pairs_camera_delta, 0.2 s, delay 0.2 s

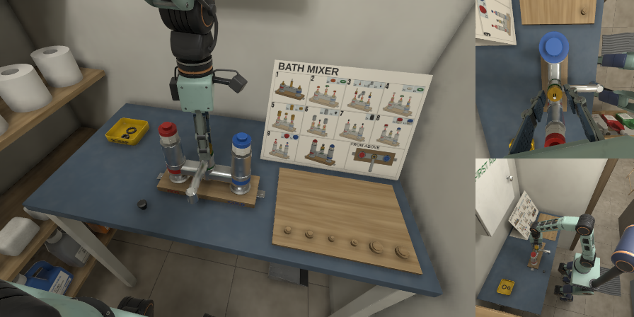R -79 -35 544, -1 70 71, 5 71 -70, 46. Base. Camera 528, 2 -70 -71

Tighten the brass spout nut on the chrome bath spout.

grip=-46 | base forward=+0 left=+0 turn_left=+0.0
